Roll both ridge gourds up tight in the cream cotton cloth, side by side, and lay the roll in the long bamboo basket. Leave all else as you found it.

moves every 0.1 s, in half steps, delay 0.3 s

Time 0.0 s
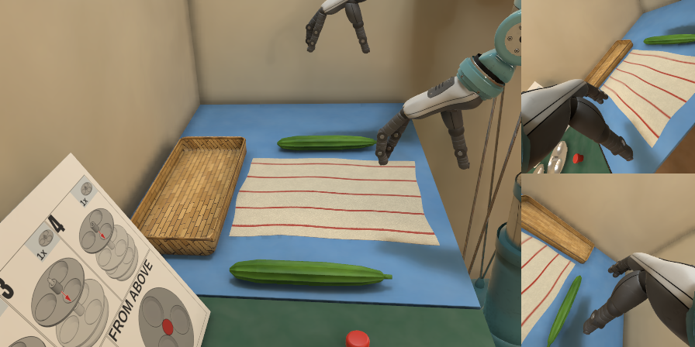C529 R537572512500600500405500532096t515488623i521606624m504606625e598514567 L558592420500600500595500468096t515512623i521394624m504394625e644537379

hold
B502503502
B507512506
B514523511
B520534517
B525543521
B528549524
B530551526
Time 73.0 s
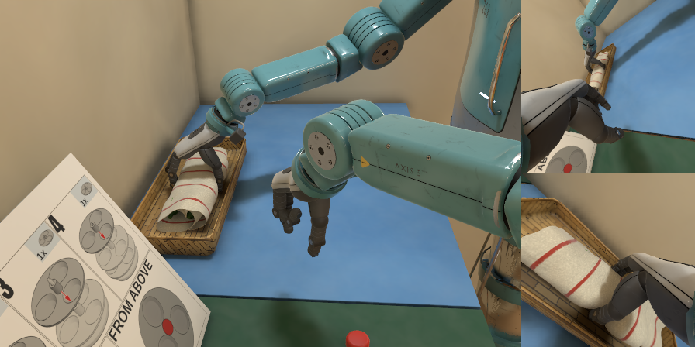C529 R460628467500600500401500511069t514504624i521590625m504586625e550563491 L507603388499600502553502415027t515483625i515424625m506457574e564544311

Rm500505500
Rt500498500i500501500m500501500
Rt500501500
hold
R502500501
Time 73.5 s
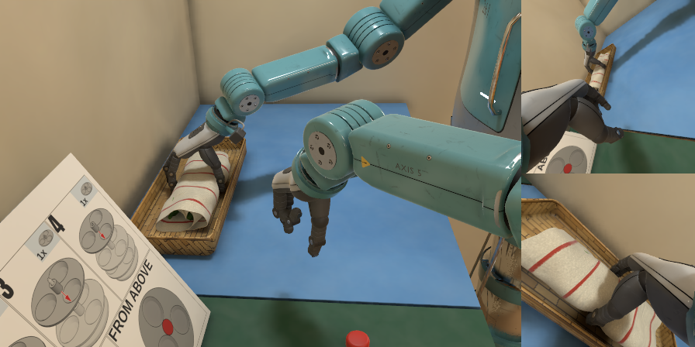C529 R460627467500600500401500511084t516497625i521596626m504596626e550563491 L507603388499600502553502415027t515483625i515424625m506457574e564544311

hold
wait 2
R500498500
R502488501
R502472501
R501456498
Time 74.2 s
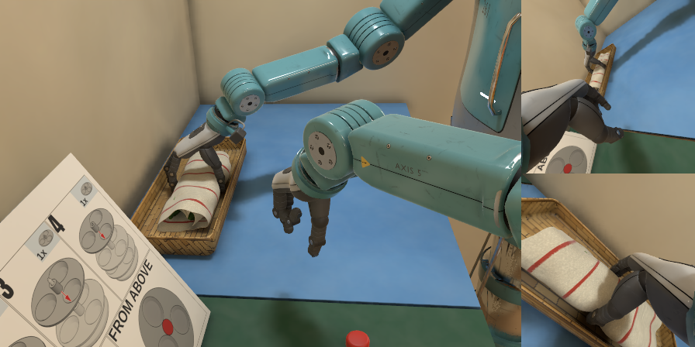C529 R460627467500600500401500511082t516498625i521596626m504596625e551563491 L507603388499600502553502415027t515483625i515424625m506457574e564544311

R503440497e499498522
R516436489e505504524
R534440478e513514519
R555450465e523522512
R570456455
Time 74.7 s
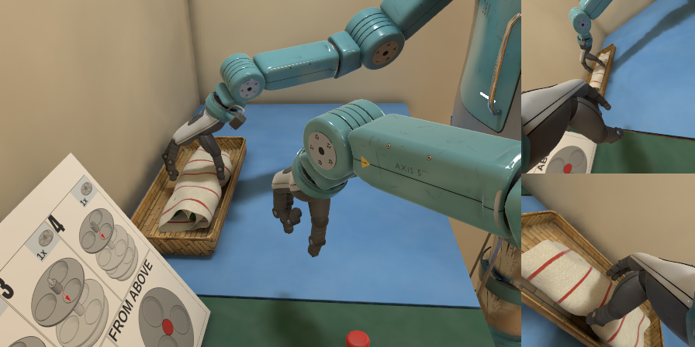C529 R460618467500600500401500511082t516498625i521596626m504596625e551564494 L507603388499600502553502415027t515483625i515424625m506457574e564544311

R576460451
R574462452
R562470459
R544480469
R525488483
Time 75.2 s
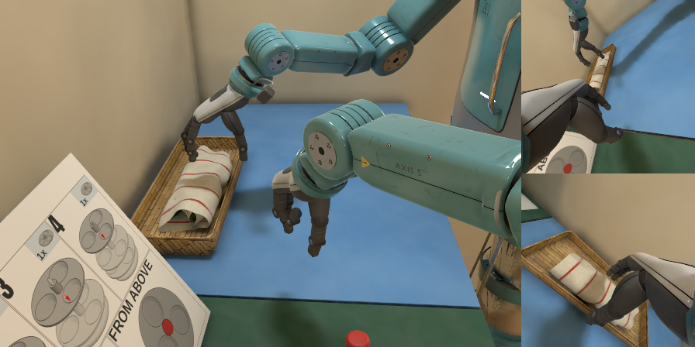C529 R475605457499600500401499511082t516498625i521596626m504596625e558570498 L507603388499600502553502415027t515483625i515424625m506457574e564544311

R510494493
hold
hold
hold
hold
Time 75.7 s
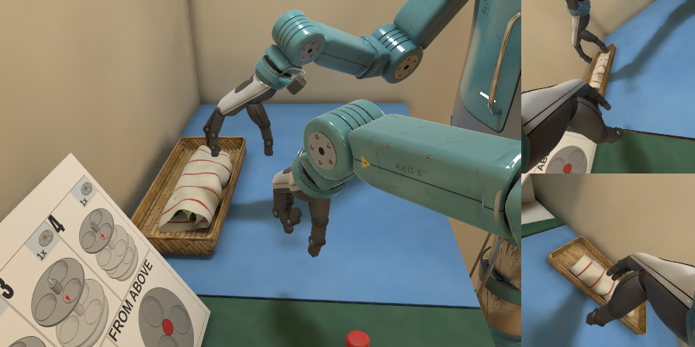C529 R485599451499600500401499511082t516498625i521596626m504596625e562572496 L507603388499600502553502415027t515483625i515424625m506457574e564544311

hold
hold
hold
hold
hold
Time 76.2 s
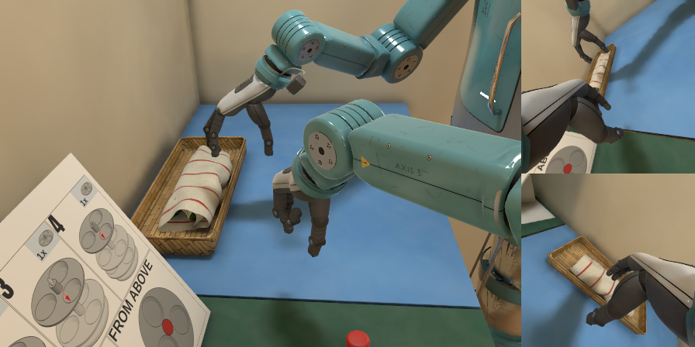C529 R485599451500600500401500511082t516498625i521596626m504596625e561572496 L507603388499600502553502415027t515483625i515424625m506457574e564544311

hold
hold
hold
hold
hold
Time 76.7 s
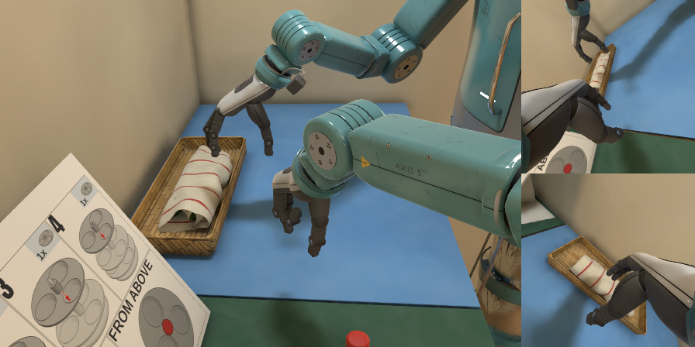C529 R485599451500600500401500511082t516498625i521596626m504596625e561572496 L507603388499600502553502415027t515483625i515424625m506457574e564544311

done
